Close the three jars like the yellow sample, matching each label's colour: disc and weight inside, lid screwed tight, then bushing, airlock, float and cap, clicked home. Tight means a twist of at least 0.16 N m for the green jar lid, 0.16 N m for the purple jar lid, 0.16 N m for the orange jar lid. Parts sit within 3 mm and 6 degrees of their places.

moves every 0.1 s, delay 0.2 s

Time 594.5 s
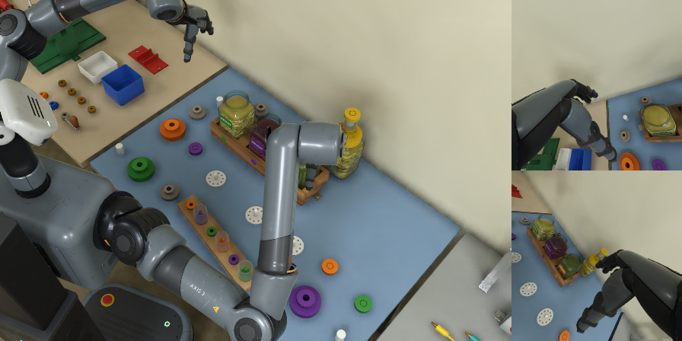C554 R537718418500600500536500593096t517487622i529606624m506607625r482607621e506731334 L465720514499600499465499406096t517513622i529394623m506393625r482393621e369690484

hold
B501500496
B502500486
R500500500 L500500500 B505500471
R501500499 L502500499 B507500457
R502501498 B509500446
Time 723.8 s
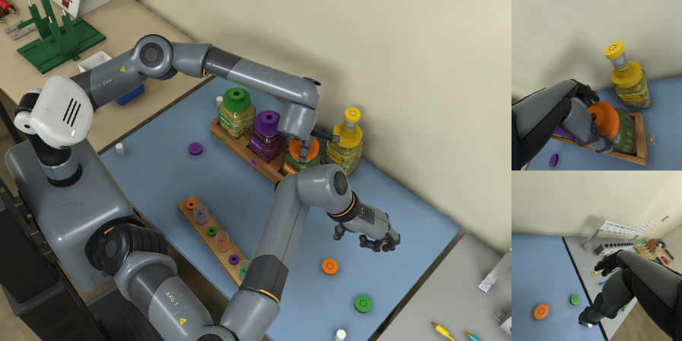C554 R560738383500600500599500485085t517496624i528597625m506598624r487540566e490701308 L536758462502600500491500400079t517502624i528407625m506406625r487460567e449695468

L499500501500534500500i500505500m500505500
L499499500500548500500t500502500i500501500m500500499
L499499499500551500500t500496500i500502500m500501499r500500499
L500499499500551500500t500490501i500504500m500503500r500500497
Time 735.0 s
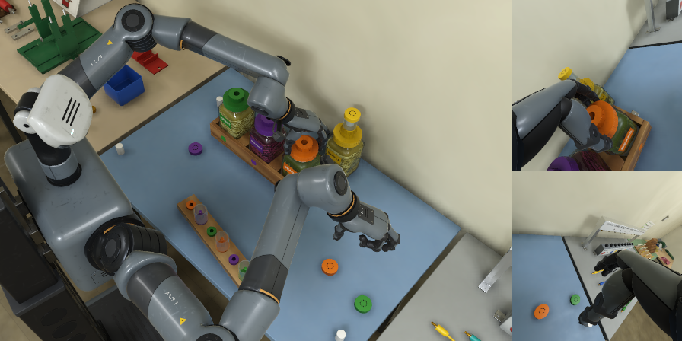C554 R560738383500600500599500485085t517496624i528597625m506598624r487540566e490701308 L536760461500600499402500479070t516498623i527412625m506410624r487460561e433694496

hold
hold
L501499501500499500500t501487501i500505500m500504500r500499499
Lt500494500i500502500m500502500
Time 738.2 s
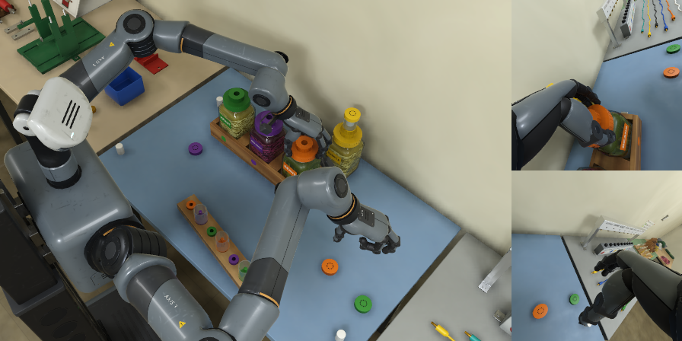C554 R560738382500600500599500485085t517496624i528597625m506598624r487540566e490701307 L536760458500600498400501509060t526491624i527417625m506412624r487460558e432701501

L502500514501502500500r500499499
Lt489490499r500499499
Lt491492499
R500500503 L503501513t496497500m500502500
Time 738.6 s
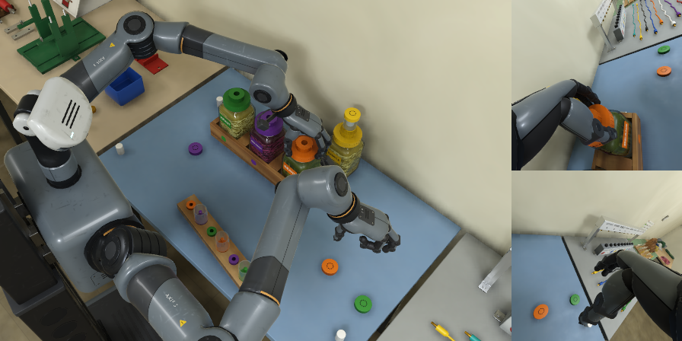C554 R560738383500600500599500485085t517496624i528597625m506598624r487540566e490701308 L535760458500600497401501515058t530489624i527417625m506411625r487458557e431704502

L503501512t499501500i500499500m500499500r500501501
R500500502 L502500511t498501500
Lt496501501i500498500m500498500
R500500500 L501500506t495501501i500498500m500498500
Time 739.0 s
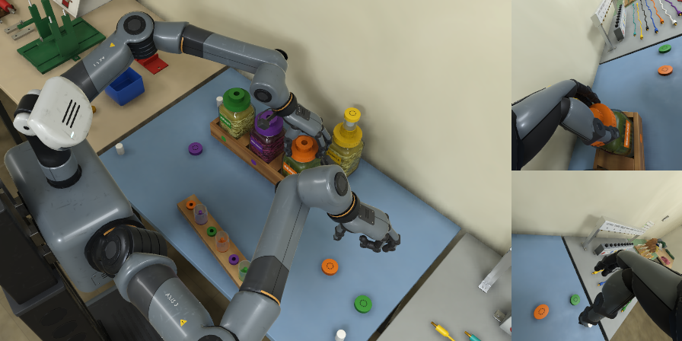C554 R561738383500600500599500485085t517496624i528597625m506598624r487540566e490701308 L536760460500600498401501515061t535491624i527415625m506411625r487459557e431704502

Lt495502501i500497500m500495500
L502501502t492509500i501489500m500491500r500501504
R500500500 Lt490511499i501488499m500494500r500501505
Lt488509499i501493500m500498500r500501506
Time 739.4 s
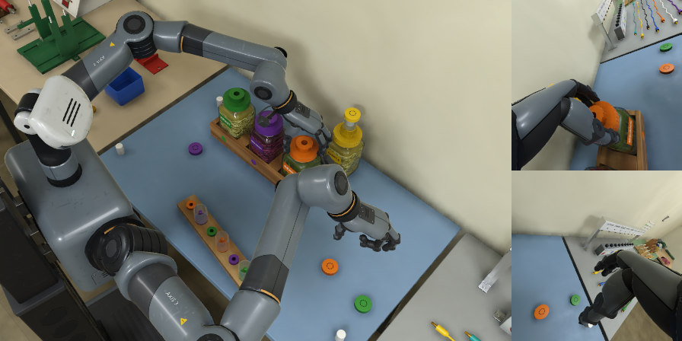C554 R561738383500600500599500486085t517496624i528597625m506598624r487540566e490701308 L536760462500600498401501515076t529499624i528408625m506404625r487459558e431704503

L500499499t490503499i500499500r500500505
R499499499 L499492499t495498500i500502500r500500504
L499484500
L498477500500497500500
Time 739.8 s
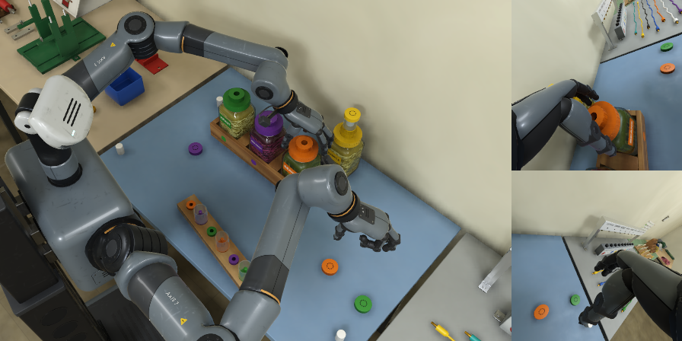C554 R561738383500600500599500486085t517496624i528597625m506598624r487540566e490701308 L536760461500600498401500515088t517506624i528401625m506402625r487460565e431704502

R500500502 L495474499500494500500t500499500i500502500m500501500
L483477495500490500500t500494500i499508500m500507500e487473500
L470483490500487501500t500489500i499513500m500512500e479468502
L459491485500486500500t500490500i499513500m500512500e475469502
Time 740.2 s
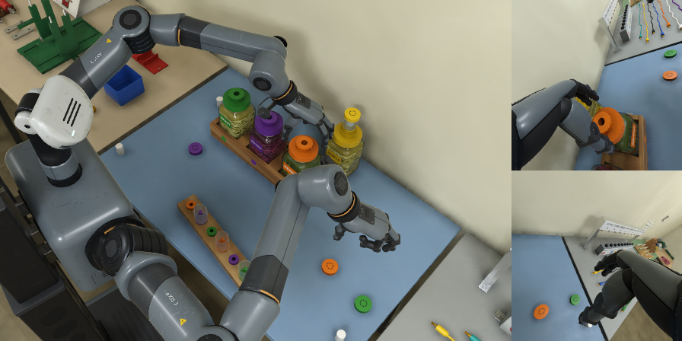C554 R561738383500600500599500485085t517496624i528597625m506598624r487540566e490701308 L534750461500600498400501509083t517503624i528404624m506403625r487460566e430700502

L453499483500486500500t500490500i499513500m500512500e474472502
L452505483500485501500t500490500i499512500m500512500
R500500500 L452510483500485501500t500490500i500505500m500511500
L453514483500486501500t500491500i500504500m500505500
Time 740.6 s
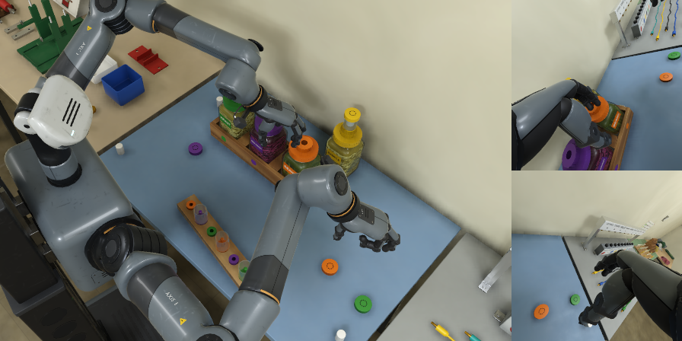C554 R560738383500600500599500485085t517496624i528597625m506598624r487540566e490701308 L514747453501600498401501485051t517489624i526423625m506421625r487460566e417683503

L454517483500486501500t500501500
L455520483500485501500t500496499i500506500m500504499r500500499e495485490
L456522484500485501500t500497500i500501500m500501500r500500501e500486488
L457525485500486502500t500495499i500501499m500502499r500499500e505489487
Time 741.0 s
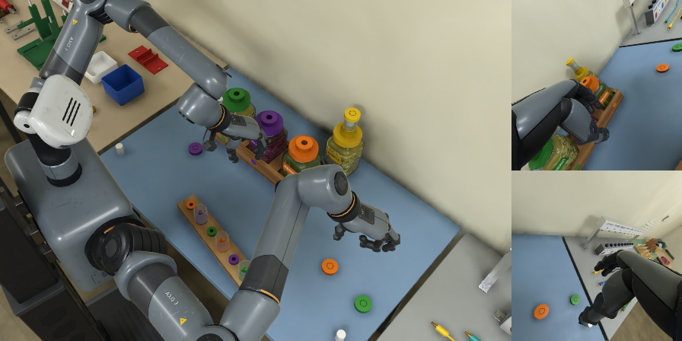C554 R560738383499600500599500485085t517496624i528597625m506598624r487540566e490701308 L496753447501600498406501466041t517484624i526427625m506426625r487460566e412678501

L459528485500486501500t500498500i500498500m500499500r500500501
L461530486500485501500
L463532486500485501500
L466534487500485501500
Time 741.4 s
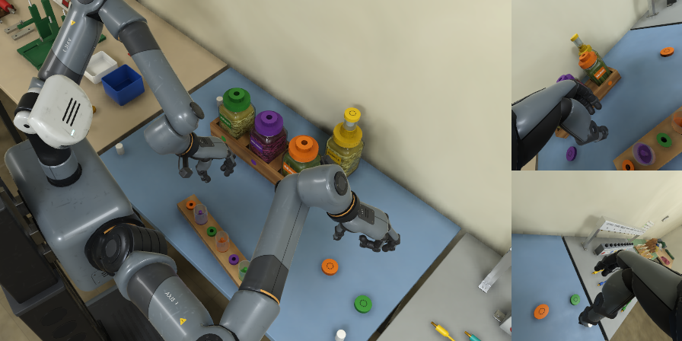C554 R560738383500600500599500485085t517496624i528597625m506598624r487540566e490701308 L477765440501600499415500447034t517479623i526428624m506428624r487460567e414673496

L469534489500485501500
L476528492500486501500
L484520494501486500500
L492511496500490500500
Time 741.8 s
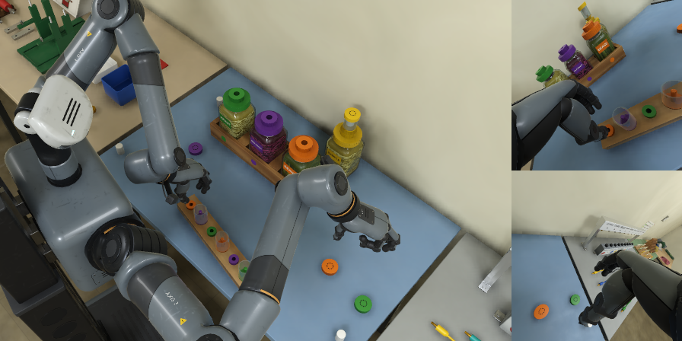C554 R560738383500600500599500485085t517496624i528597625m506598624r487540566e490701308 L463779435500600499429500429035t517479624i526427625m506427624r487460567e427675486

L497504498
hold
hold
L502508503
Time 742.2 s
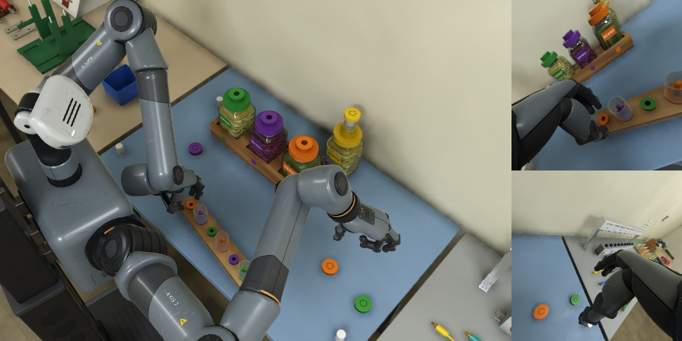C554 R561738383500600500599500485085t517496624i528597625m506598624r487540566e490701308 L460783434500600500438500421035t517479624i526427625m506427624r487460567e434678481

L504515506t500498500i500502500m500502500
L504516505t500496500i500501500m500501500r500500499
L502514502t500498500i500502500m500501500r500499500e507506494
L501509501t500496500i500505500m500504500
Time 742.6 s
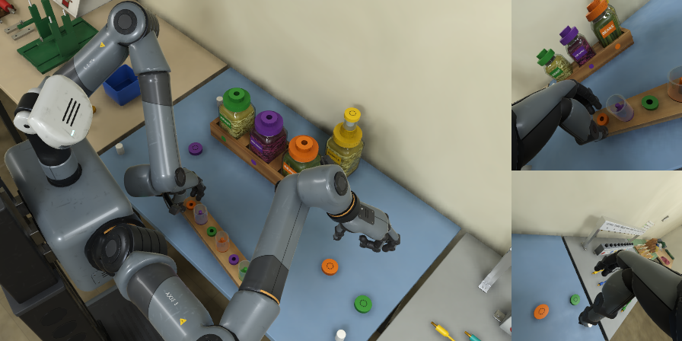C554 R561738383500600500599500485085t517496624i528597625m506598624r487540566e490701308 L461788435500600500438500422032t517477624i526428625m506428624r487460567e436681481

L500504500t500496500
Lt500496500i500505500m500504500
Lt500496500i500505500m500504500r500501500
Lt500495500i500505500m500504500
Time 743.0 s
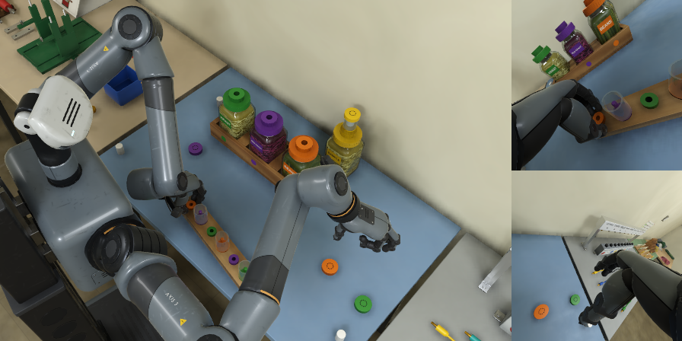C554 R560738383500600500599500485085t517496624i528597625m506598624r487540566e490701308 L461790435500600499438500422026t517474624i525433625m506432624r487459567e438682479

Li500505500m500505500
Lt500494500i500499500m500499500
Lt500493500i500499500
Lt500496499i500503499m500502499
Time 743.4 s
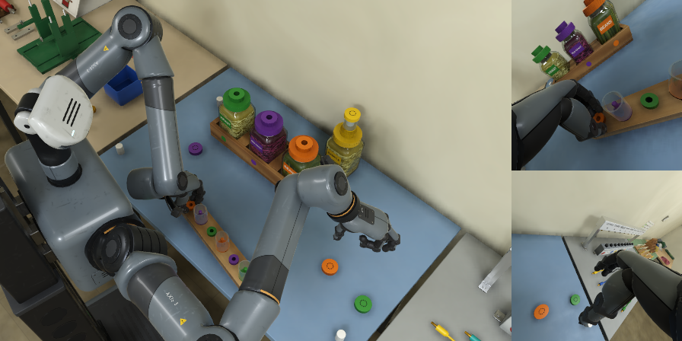C554 R560738383500600500599500485085t517496624i528597625m506598624r487540566e490701308 L461790436500600499438500422020t517472624i525437625m506435625r487460567e437682479

L500502501501499500500t500493498i499507499m500506499r500499498
L500501501t501492497i499507498m500507498r500500497
Lm500505499r500500497
L499499500500501500500r500500497
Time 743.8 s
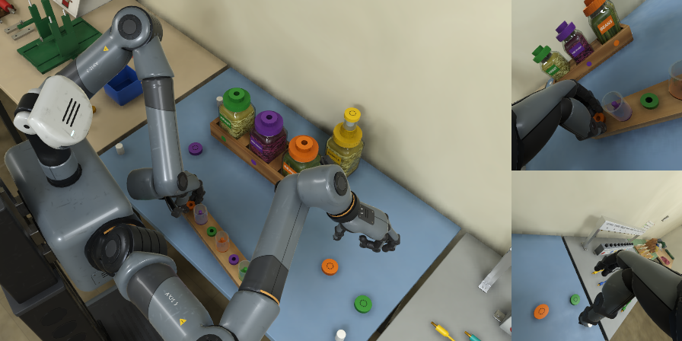C554 R560738383500600500599500485085t517496624i528597625m506598624r487540566e490701308 L461790436500600500439500421018t517471624i525437625m506436625r487460566e438682479

L499496500t501491498i500504499r500500497
L500491500t501493498r500500497
L500485501t501494499i500503500m500503499r500500497
L503477502500501500500r500499498
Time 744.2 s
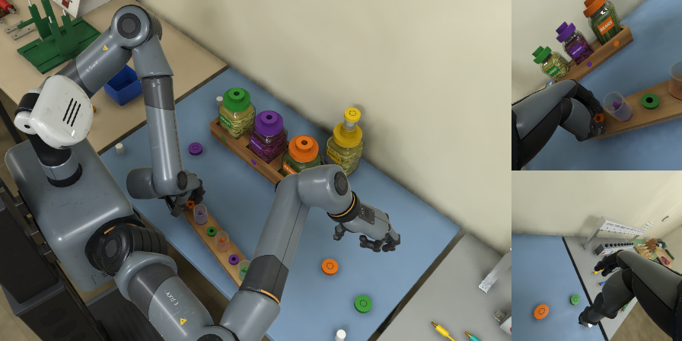C554 R560738383500600500599500485085t517496624i528597625m506598624r487540566e490701308 L461789436500600500438500422017t517471624i525438624m506436625r487460562e437681479

L506473502500502500500i500503499
L504482501r500499499
L501494501
hold
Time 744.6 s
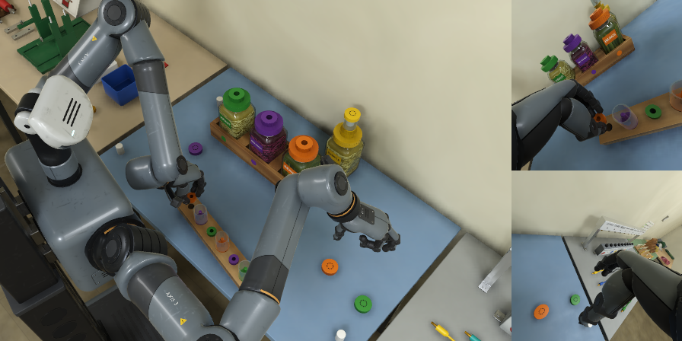C554 R560738383500600500599500485085t517496624i528597625m506598624r487540566e490701308 L462779436500600500437500423018t517471624i525438625m506436625r487459559e430676484

hold
L507496502500502500500
L516491505500503500500
L526484509500503500500
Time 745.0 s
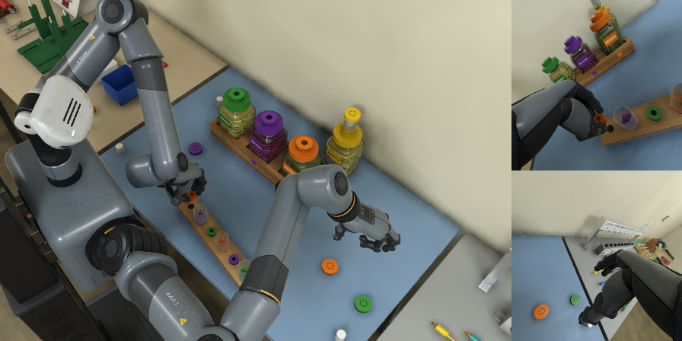C554 R561738383500600500599500485085t517496624i528597625m506598624r487540566e490701308 L463779436500600500436500423018t517471624i525438625m506436625r487458559e429676484

L534478512500503500500
L539474513500504500500
L540472514500504499500
L540471514500504499500e492497505
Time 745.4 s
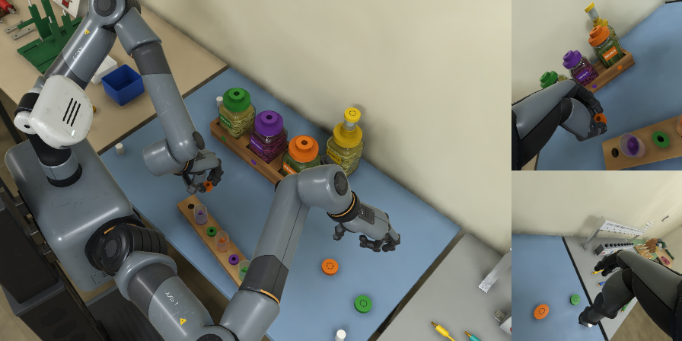C554 R560738383500600500599500485085t517496624i528597625m506598624r487540566e490701308 L478770441499600500432499427018t517471624i525438625m506436625r487458559e423675490

L540471513500503500500
L541471513500503500500
L541473514500504499500
L542475515500504499500
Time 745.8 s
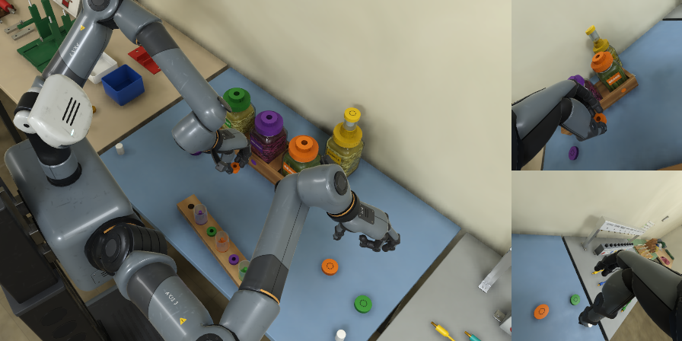C554 R560738383500600500599500485085t517496624i528597625m506598624r487540566e490701308 L493759447500600500429499430018t517471624i525438625m506436625r487458559e421674491

L543477515500503499500t500492498
L544480515500503500500i500504499m500504498r500499499
L545484515500504500500t500491497
L546491515500504499500t501491498r500499498
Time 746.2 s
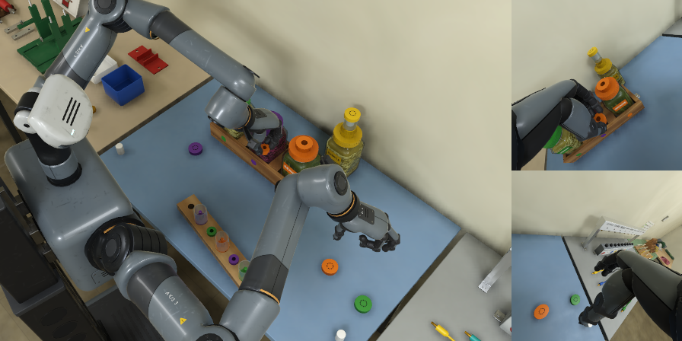C554 R560738383500600500599500485085t517496624i528597625m506598624r487540566e490701308 L512748453500600499425499434018t517471624i525438625m506436625r487458559e424677492

L543497515501504499500
L533501511501503499500
L522503507500503499500
L510503503
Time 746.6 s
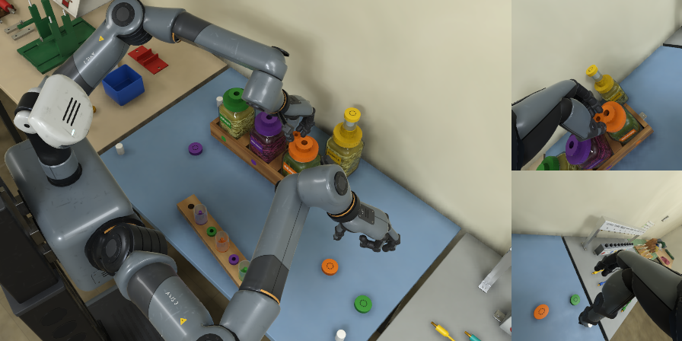C554 R561738383500600500599500485085t517496624i528597625m506598624r487540566e490701308 L531744460499600500421499439017t517471624i525438625m506436624r486457557e432683488

L503501501t501493498m500503499
Lt501494498i500503499r500500501
hold
L499501499r500501502
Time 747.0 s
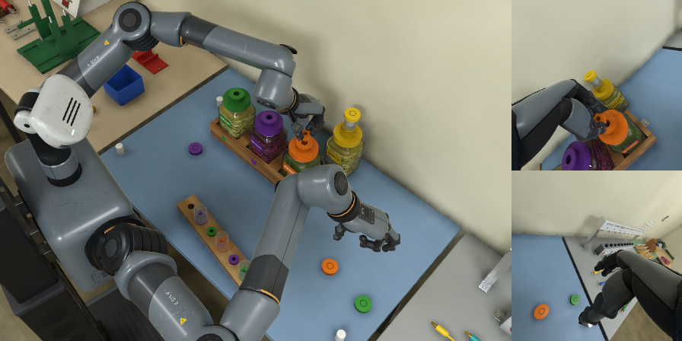C554 R560738383500600500599500485085t517496624i528597625m506598624r487540566e490701308 L536745461500600500420500440017t517471624i525438625m506436624r486457557e436686487

L499504498
L498508498
L499508499
L500506501
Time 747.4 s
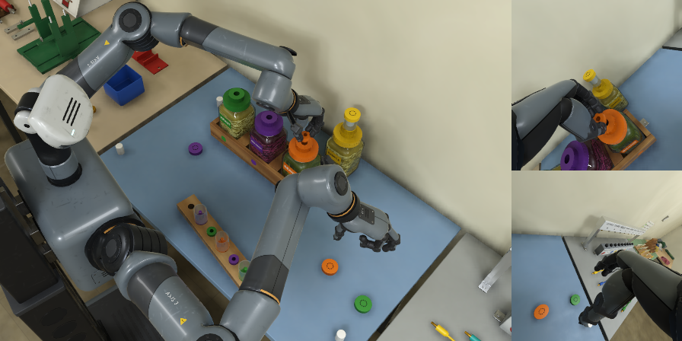C554 R560738383500600500599500485085t517496624i528597625m506598624r487540566e490701308 L535747461500600500420500440018t517471623i525438624m506436624r487458559e436686487

L501504502
L501503502
L500502502
L500502502
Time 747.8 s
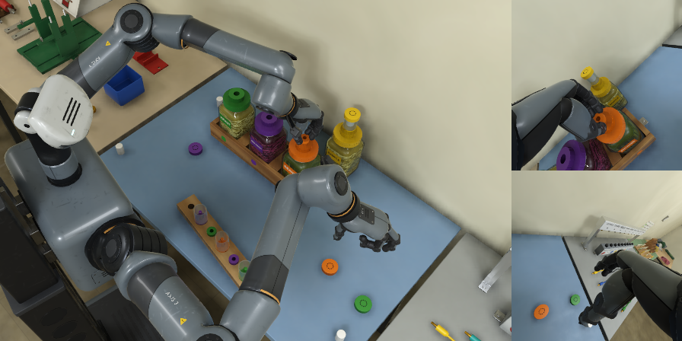C554 R561738383500600500599500485085t517496624i528597625m506598624r487540566e490701308 L535749461500600500420500440018t517471623i525438624m506436624r487458559e436687488

L500503501
L500504499
L499505499
L499505500
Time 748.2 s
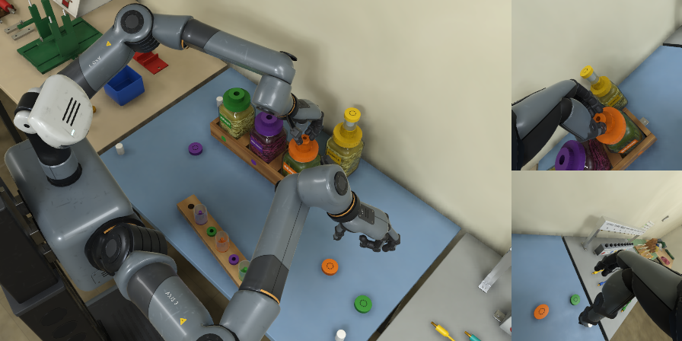C554 R560738383500600500599500485085t517496624i528597625m506598624r487540566e490701308 L535751462500600500420500440018t517471623i525438624m506436624r487458559e436687488

L500503500
hold
hold
Lt500496499m500502499
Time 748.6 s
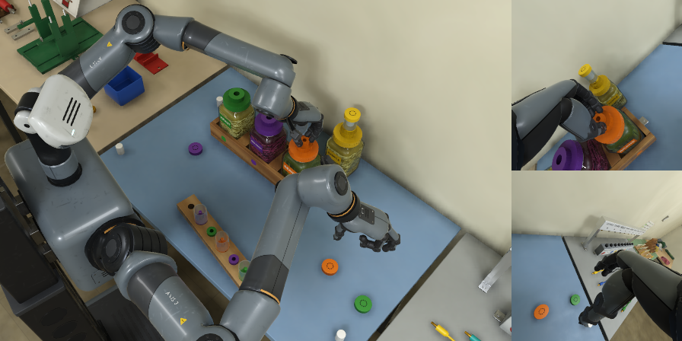C554 R560738383500600500599500485085t517496624i528597625m506598624r487540566e490701308 L535752461500600500420500440017t517471623i525438625m506436624r487458559e436688488

Lt500499500i500501500m500501500
Lt500501500i500499500m500499500
Lt500501500i500499500m500499500
Lt500502500i500498500m500498500
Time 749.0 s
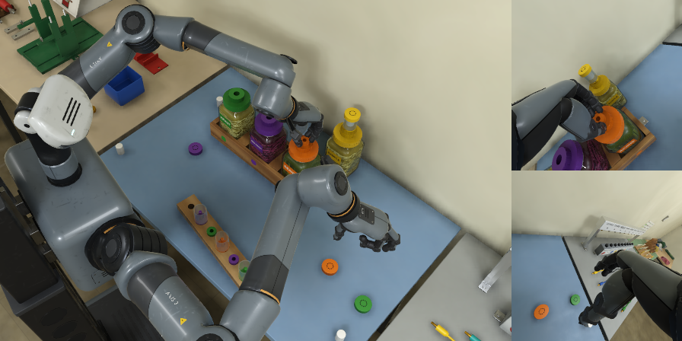C554 R560738383500600500599500485085t517496624i528597625m506598624r487540566e490701308 L535752461500600500420500440019t517472623i525437625m506435625r487458559e437688488

Lt500503500i500497500m500498500
L500494500t500504500i501494500m500496500r500500501
L501488501r500501504
L506489507r500501505
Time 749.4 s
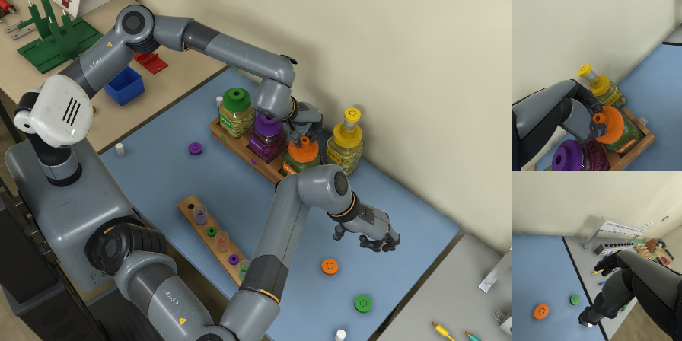C554 R561738383500600500599500485085t517496624i528597625m506598624r487540566e490701308 L535752461500600500420500440024t517474623i525434625m506433625r487458559e437688488

L511496512m500499500r500501505
L511501512r500501504
L508502509
L504503504
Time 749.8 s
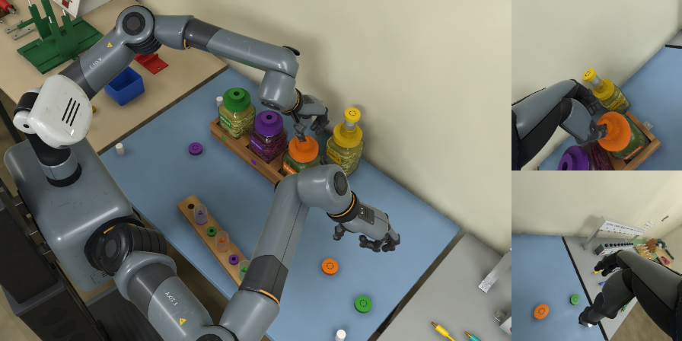C554 R560738383500600500599500485085t517496624i528597625m506598624r487540566e490701308 L539749464500600500420500440030t517476623i526430625m506430625r487459564e437688487

L501505500r500500501
L499509499e500500499
L499514500e501501499
L500519501
